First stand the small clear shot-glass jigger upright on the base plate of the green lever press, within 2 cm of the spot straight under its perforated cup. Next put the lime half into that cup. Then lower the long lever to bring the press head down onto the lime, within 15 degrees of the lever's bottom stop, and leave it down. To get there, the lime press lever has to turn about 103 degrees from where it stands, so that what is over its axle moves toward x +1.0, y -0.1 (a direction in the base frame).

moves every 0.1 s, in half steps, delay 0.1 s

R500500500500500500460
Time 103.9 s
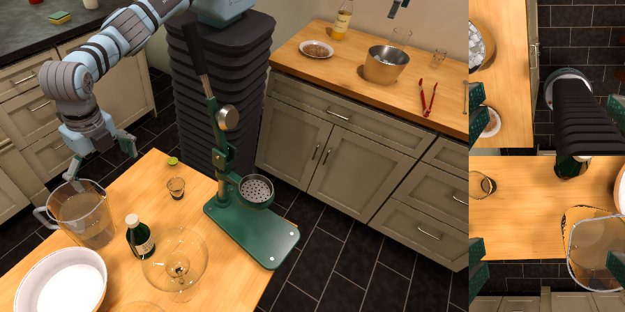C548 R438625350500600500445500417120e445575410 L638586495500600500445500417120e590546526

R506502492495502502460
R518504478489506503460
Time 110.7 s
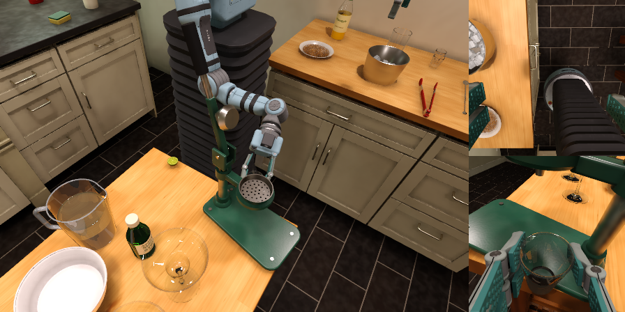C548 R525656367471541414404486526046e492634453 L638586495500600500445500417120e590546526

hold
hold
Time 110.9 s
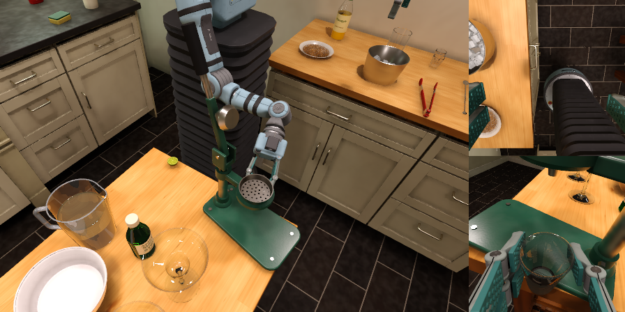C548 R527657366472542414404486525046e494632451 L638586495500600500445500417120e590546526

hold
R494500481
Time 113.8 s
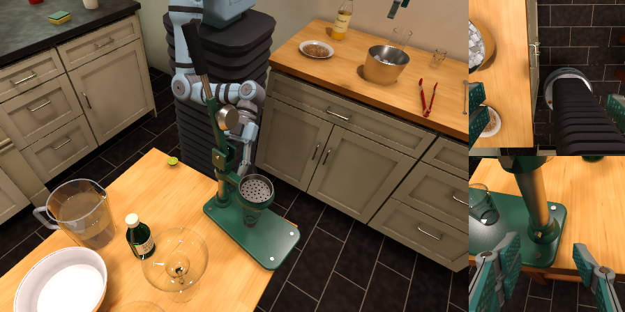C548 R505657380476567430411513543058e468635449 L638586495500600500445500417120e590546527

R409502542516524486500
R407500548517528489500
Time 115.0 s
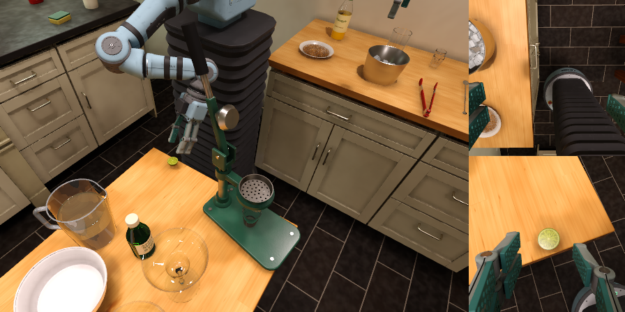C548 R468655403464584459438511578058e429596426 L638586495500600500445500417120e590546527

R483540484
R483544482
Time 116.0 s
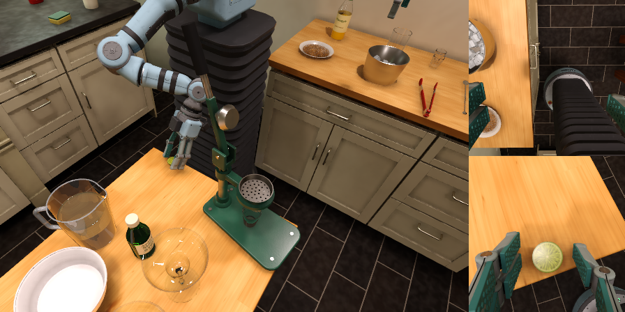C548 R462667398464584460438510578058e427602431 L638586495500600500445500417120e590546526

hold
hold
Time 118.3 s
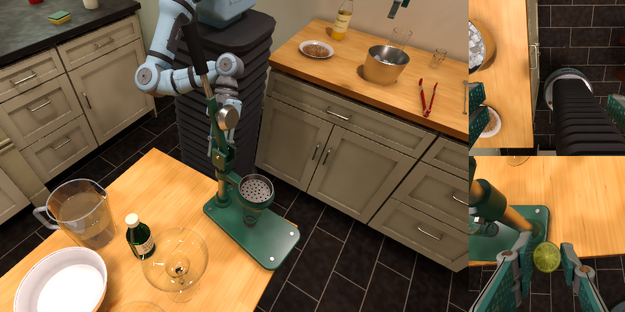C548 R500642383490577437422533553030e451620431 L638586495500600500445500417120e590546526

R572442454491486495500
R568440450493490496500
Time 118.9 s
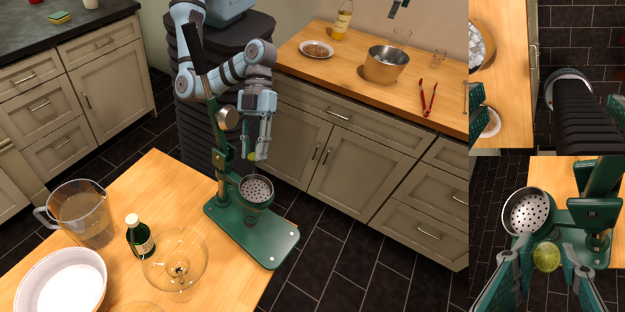C548 R520625368497575434418536544030e481617424 L638586495500600500445500417120e590546526

R506472433517506518500
R498484449517508516500
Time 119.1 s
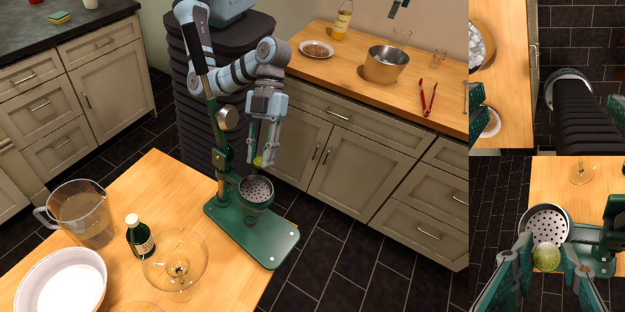C548 R523619358491579440416527548030e490610420 L638586495500600500445500417120e590546526

R493488462513508514500
R493490476510504510500
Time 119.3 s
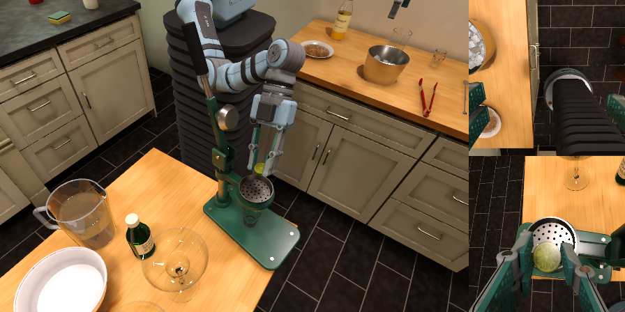C548 R523618351484583447417517553030e497603418 L638586495500600500445500417120e590546526

R497494489
R499496497499500502500
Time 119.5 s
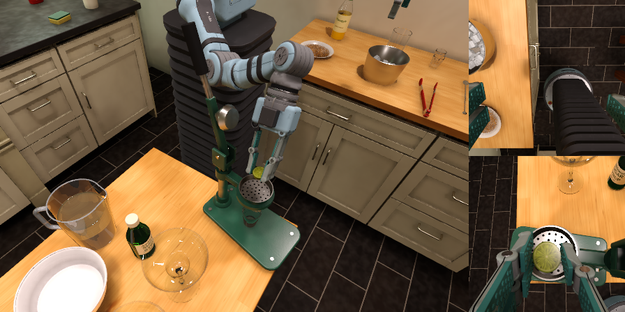C548 R522617348479585451417511555030e500597416 L638586495500600500445500417120e590546526

hold
hold
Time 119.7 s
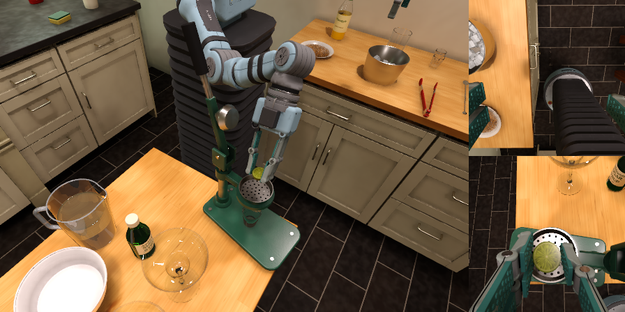C548 R522616348478585451417511555030e500597416 L638586495500600500445500417120e590546526

R499518497
R497536494
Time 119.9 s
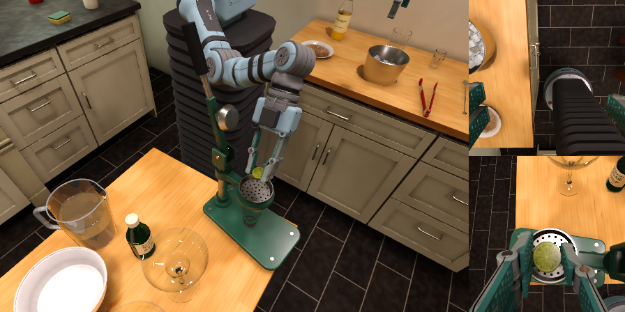C548 R522616348478584451417511555030e501597416 L638586495500600500445500417120e590546526

R497538494
R497532496
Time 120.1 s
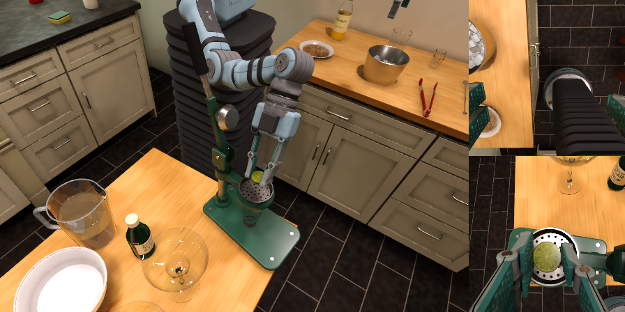C548 R522619347478584451417510555030e500598416 L638586495500600500445500417120e590546527

R498528499
R499520502501500498510
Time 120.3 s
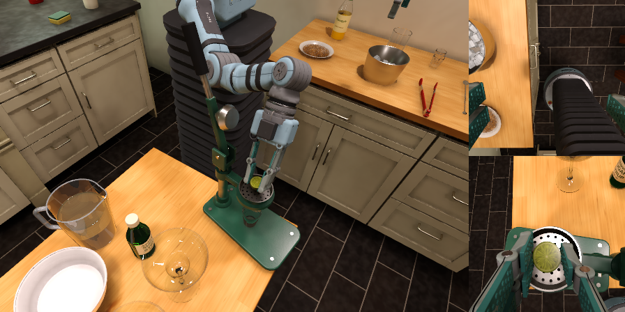C548 R522623347478584451417510555030e499600417 L638586495500600500445500417120e590546527

R499512502500500500509
hold
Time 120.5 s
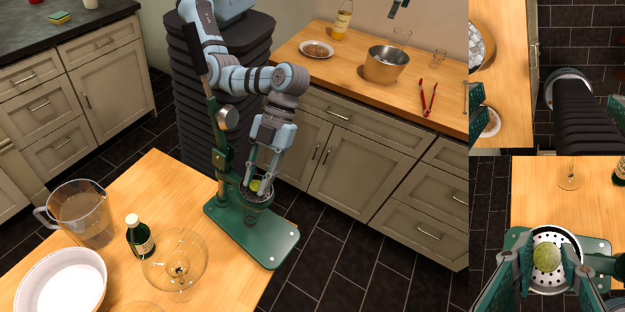C548 R522627347478585451417510555034e498601417 L638586495500600500445500417120e590546527

hold
R500500500
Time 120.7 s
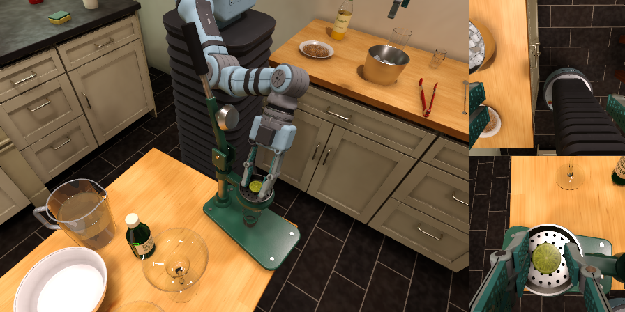C548 R521627347478584451417510555039e498601417 L638586495500600500445500417120e590546526

hold
hold
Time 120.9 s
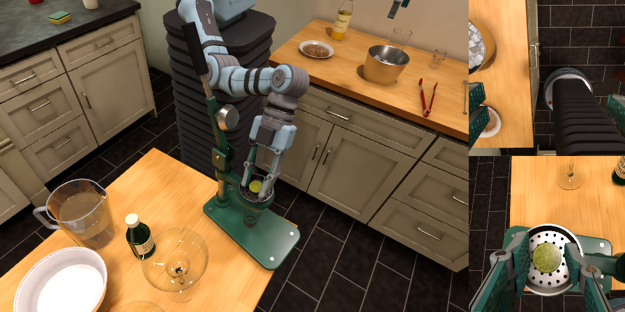C548 R521627347478584451417510555039e498601417 L638586495500600500445500417120e590546526

R503478506498500499500
R505456512495500502500
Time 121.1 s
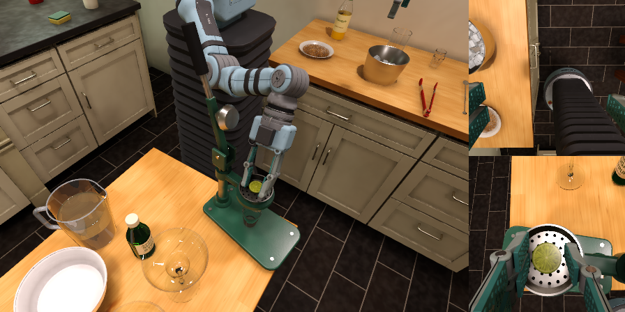C548 R521627347478584451417510555039e498601417 L638586495500600500445500417120e590546526

R509452514486502506500
R509458514475506509500
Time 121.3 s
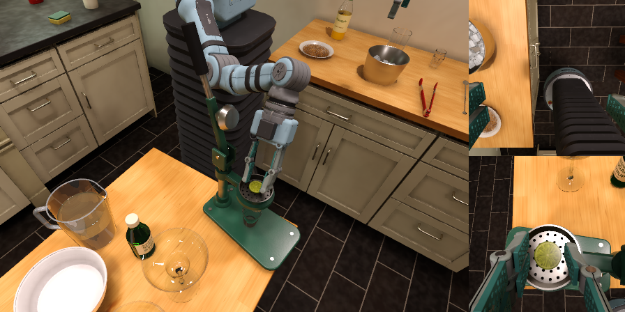C548 R522623348478583449417511555039e499601417 L638586495500600500445500417120e590546526

R508464518468506513500
R507466524466506513525
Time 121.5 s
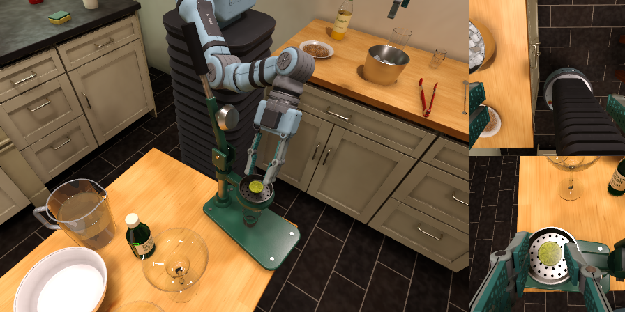C548 R523618349475578442418514555039e501603419 L638586495500600500445500417120e590546526

R505470530467508514500
R501470532467508514500
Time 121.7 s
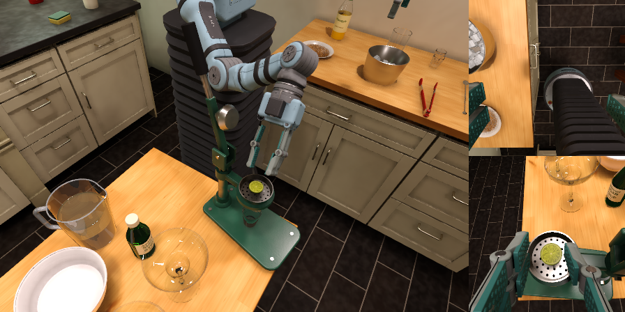C548 R524614352471569434418517554042e503607423 L638586495500600500445500417120e590546526

R496472537466508513500
R490474540466508513500
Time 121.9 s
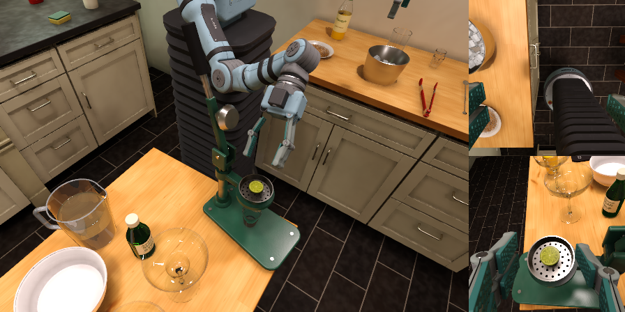C548 R524612354467561428418519554064e505611428 L638586495500600500445500417120e590546526

R485474544466508513500
R483476545466508513500
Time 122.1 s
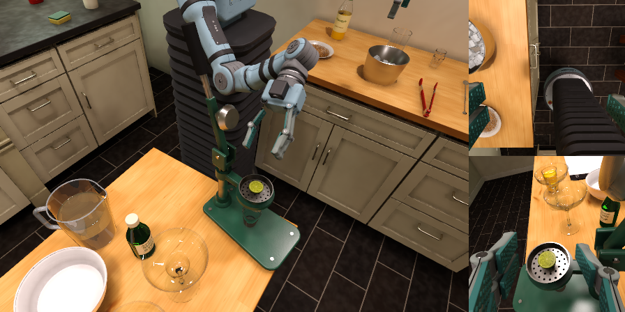C548 R523608360462547420418524553064e506616433 L638586495500600500445500417120e590546526

R479476543467508514500
R476474544466508516500
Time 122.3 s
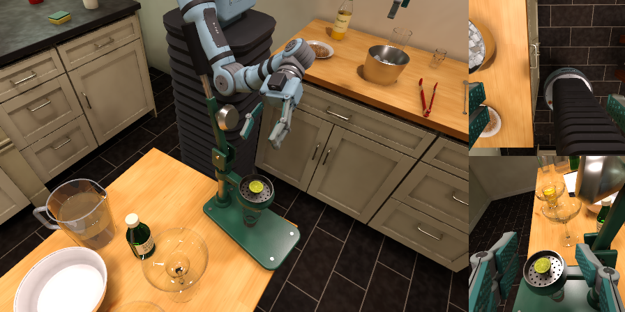C548 R522605365459535416419527551064e505621439 L638586495500600500445500417120e590546526

R473470542465508515500
R472468540465508515500
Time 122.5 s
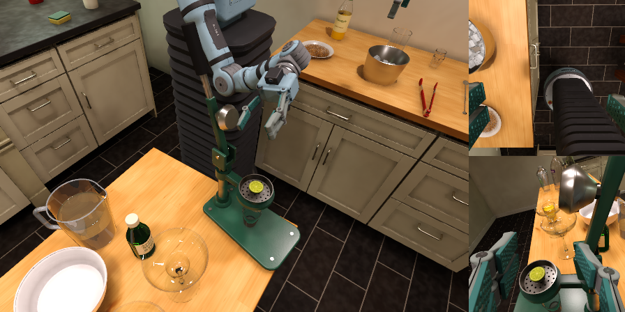C548 R519602369455523413418529550064e504625445 L638586495500600500445500417120e590546526

R469464533465508515500
R467462528465506515500
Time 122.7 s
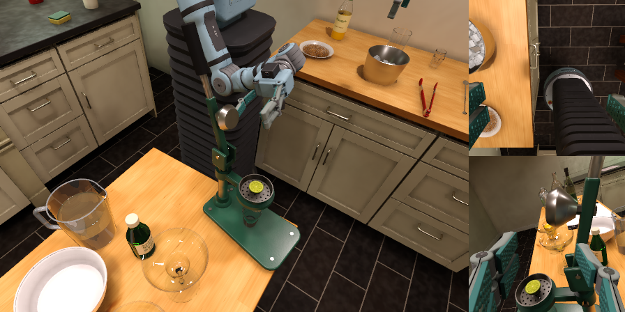C548 R517600373453512412418531548064e503629451 L638586495500600500445500417120e590546526

R464460524465506515500
R463458519466506516500
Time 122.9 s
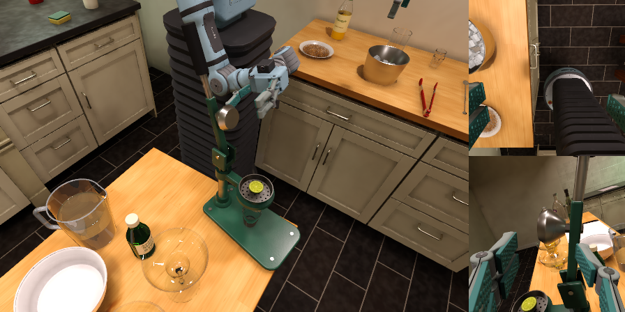C548 R513594377451495413417532545064e499631454 L638586495500600500445500417120e590546526

R462456516466504516500
R462456516465504515500
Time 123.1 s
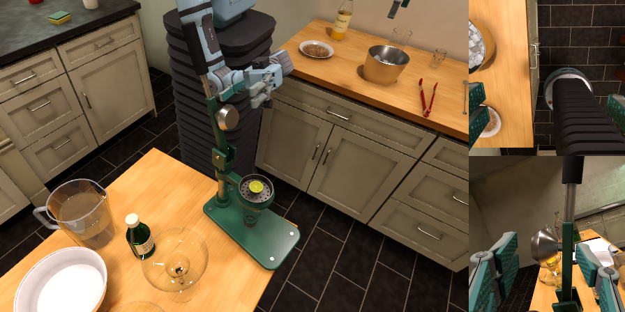C548 R509590379450482415416533542064e495633455 L638586495500600500445500417120e590546527

R460454515464504517500
R459456512466504516500
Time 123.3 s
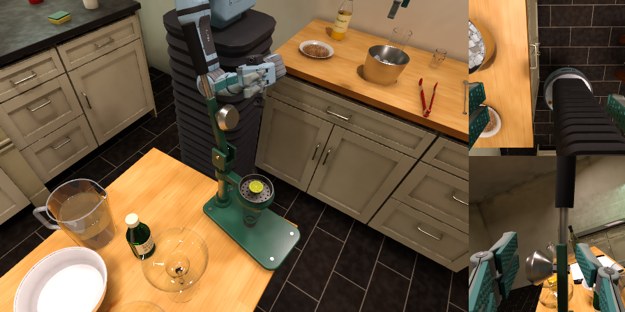C548 R505585381451469418414534539064e489635454 L638586495500600500445500417120e590546527

R460458511467504514500
R462460512470506514500
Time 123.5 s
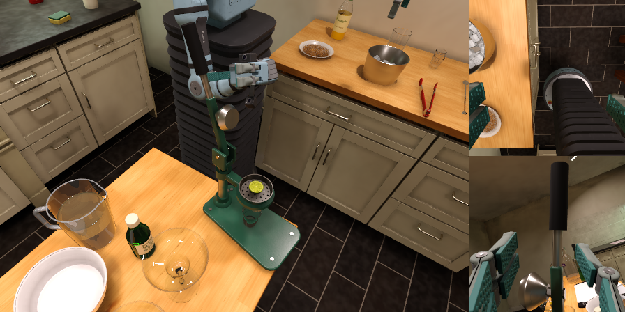C548 R501581382453456423412533535064e482635452 L638586495500600500445500417120e590546527

R472468510476504512500
R480476508482502508500
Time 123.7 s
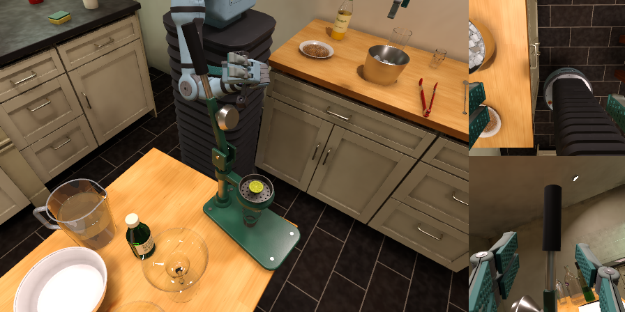C548 R496576383454445430411532533064e475635448 L638586495500600500445500417120e590546527

R490486506489502503500
hold
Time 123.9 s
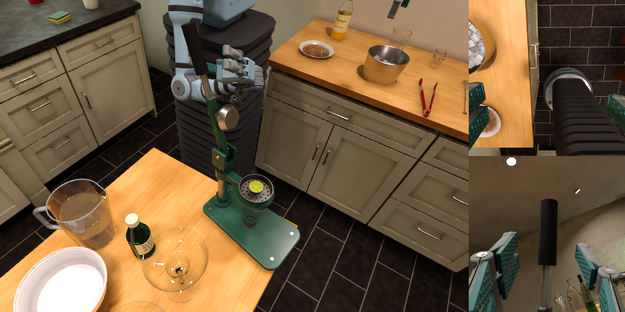C548 R494573384456439434410531531064e470634446 L638586495500600500445500417120e590546527

hold
R500500500
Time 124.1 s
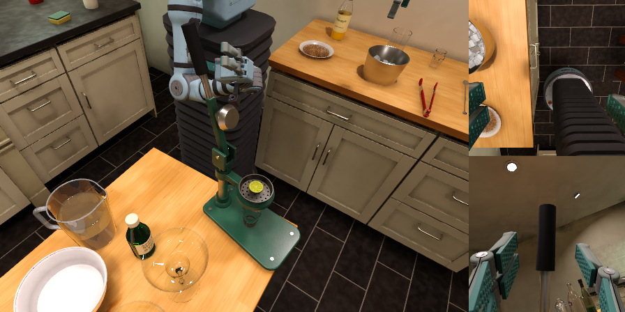C548 R494573384456438435410532531064e470633445 L638586495500600500445500417120e590546527

R497498496
R491486486
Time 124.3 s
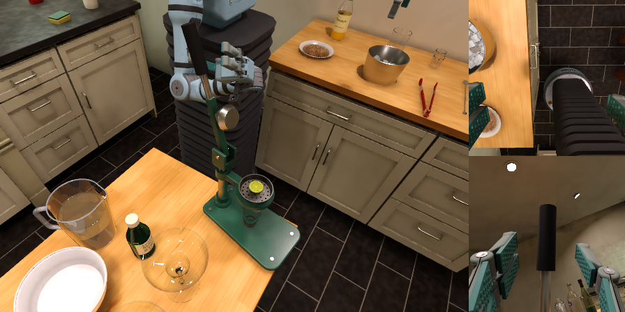C548 R494573384456438435410532531064e470633445 L638586495500600500445500417120e590546526

R484476475500502500500
R478468468
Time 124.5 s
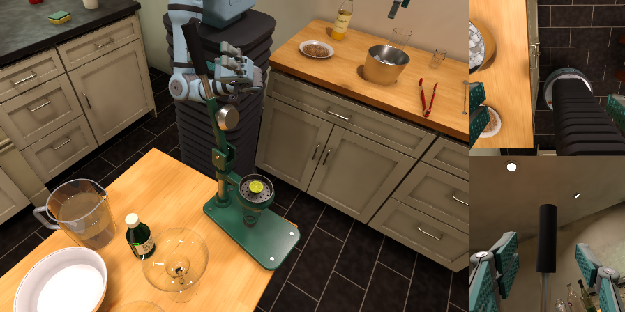C548 R493572383456438435410532531064e469632443 L638586495500600500445500417120e590546526

R476466464
R478470468502500501500
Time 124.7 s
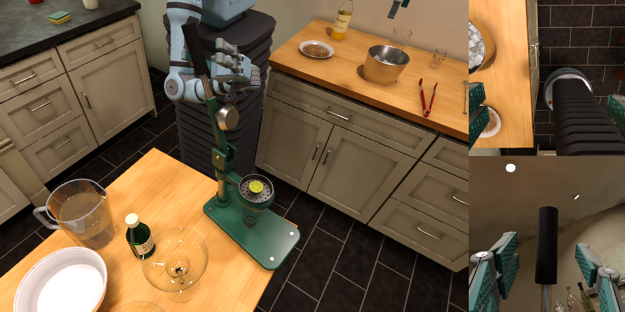C548 R491568379455437436411531532064e466629438 L638586495500600500445500417120e590546527

R484476478
R492486489
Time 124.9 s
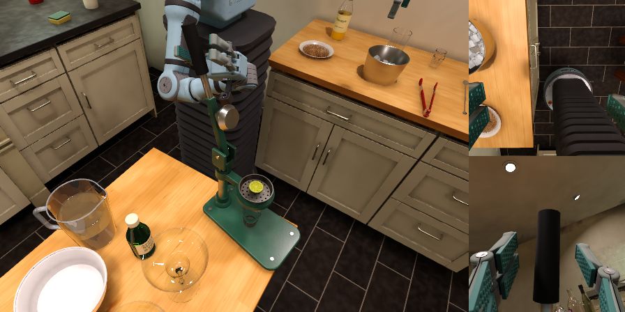C548 R488565375456437436410531532064e463625433 L638586495500600500445500417120e590546527

hold
hold
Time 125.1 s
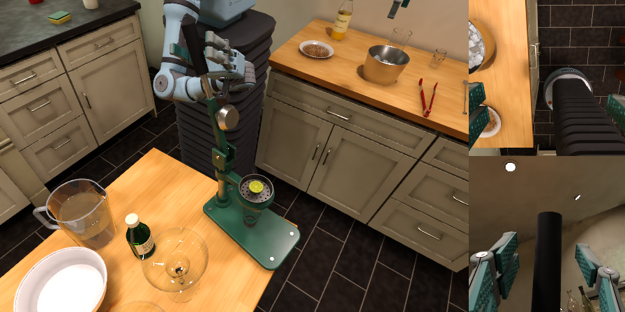C548 R487563374456437436410531532064e462623431 L638586495500600500445500417120e590546527

R499500502501500498460
R500500500500500500460
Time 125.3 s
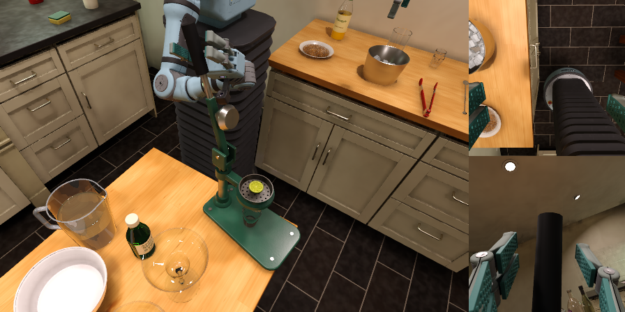C548 R487563374456438436410531532064e462623431 L638586495500600500445500417120e590546527

R500500500500500500460
R500500500500500500466
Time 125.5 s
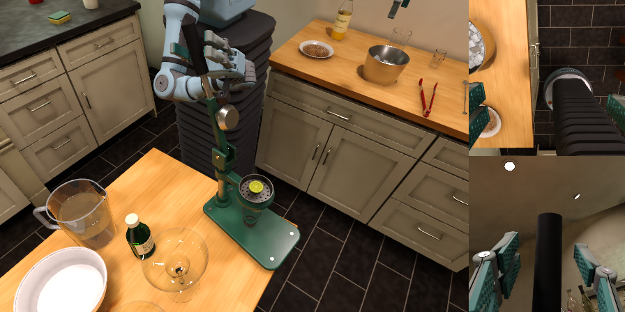C548 R487563374455438436410531532055e462623431 L638586495500600500445500417120e590546526

hold
R499500502
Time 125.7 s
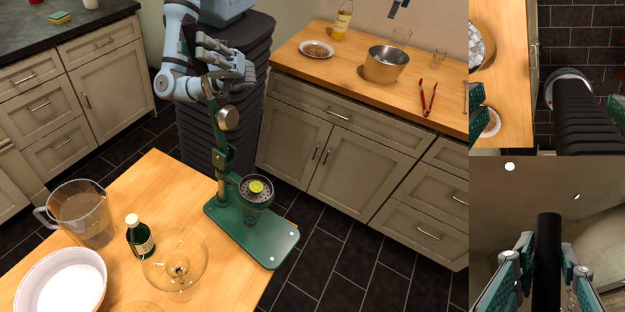C548 R487563374455438436411531532025e462623431 L638586495500600500445500417120e590546526

hold
R499500502501500503493
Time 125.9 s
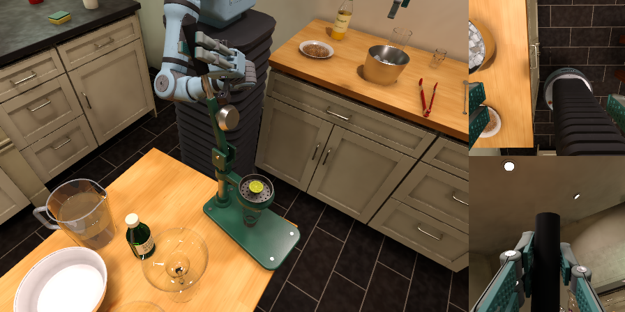C548 R487563374455438436411532532025e462623431 L638586495500600500445500417120e590546526

R499500502501500503504
hold
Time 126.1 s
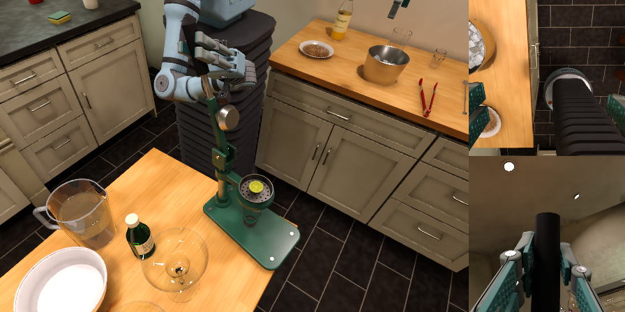C548 R487563374455438436411532532025e462623431 L638586495500600500445500417120e590546526

hold
R500500500
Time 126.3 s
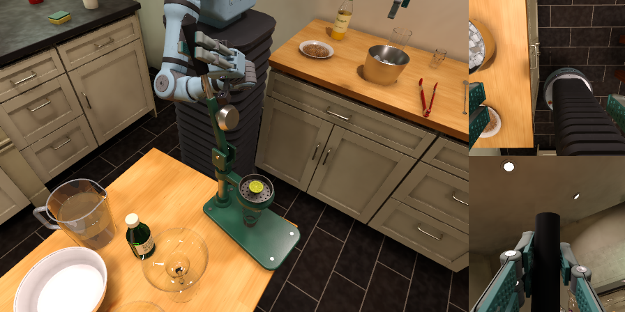C548 R487563374455438436411532532025e462623431 L638586495500600500445500417120e590546526

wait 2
R508496493505500507500
R519492485510500512500
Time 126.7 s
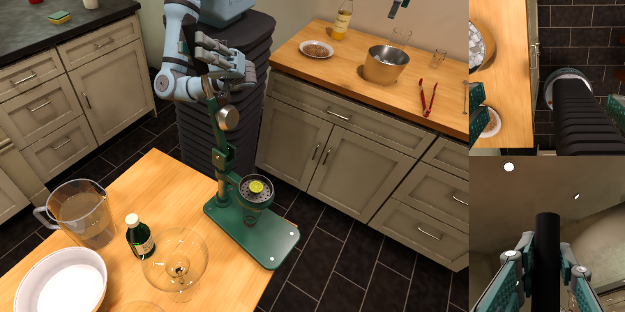C548 R487563374455438436411532532025e462623431 L638586495500600500445500417120e590546526

R530488473516500517500
R541488465519500524500
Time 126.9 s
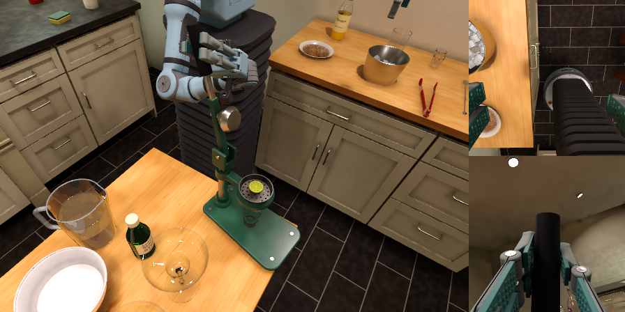C548 R490562371458439433409526533025e464623431 L638586495500600500445500417120e590546526

R549488458520500526500
R553492456522498530500
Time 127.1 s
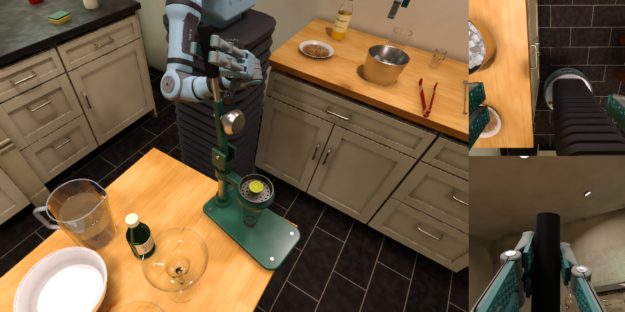C548 R495561367462441429408516536025e467623430 L638586495500600500445500417120e590546526

R554496454523498528500
R554502454525496529500
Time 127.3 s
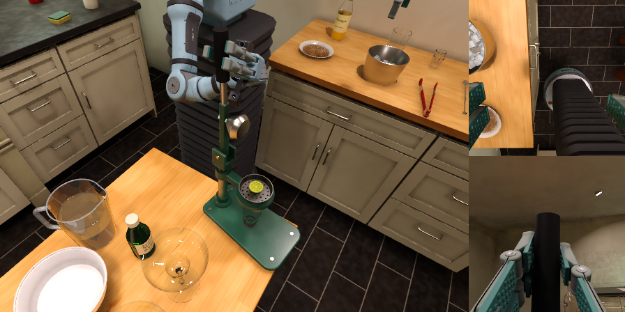C548 R501560362468443424407504537025e471622429 L638586495500600500445500417120e590546526

R554506454525496529500
R551510455523496528500
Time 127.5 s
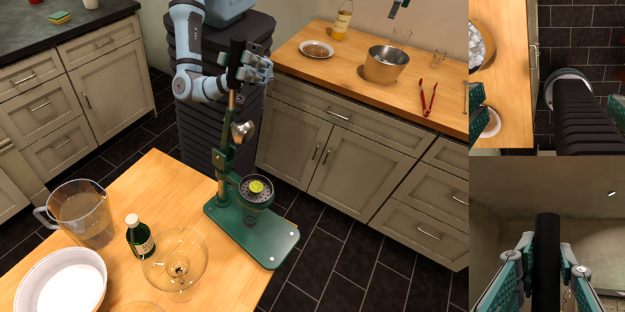C548 R506560358472446421407494537025e476622428 L638586495500600500445500417120e590546526

R551516455523498528500
R551520455525498529500
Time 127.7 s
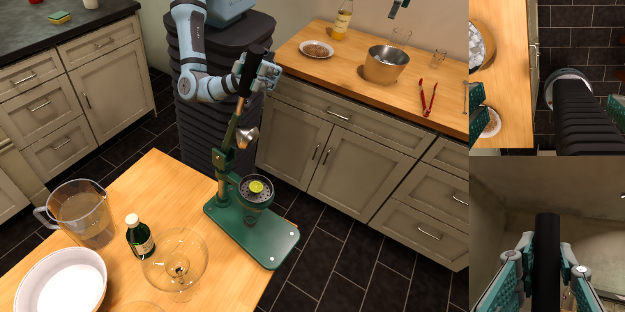C548 R513562352479452415409479535025e480621427 L638586495500600500445500417120e590546526

R550524457526496528500
R548528457526496528500
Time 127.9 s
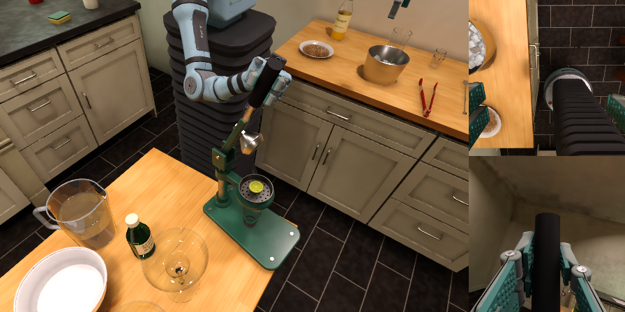C548 R519564347483457411412466533025e484619427 L638586495500600500445500417120e590546526

R547534459526496528500
R543536462524498527500
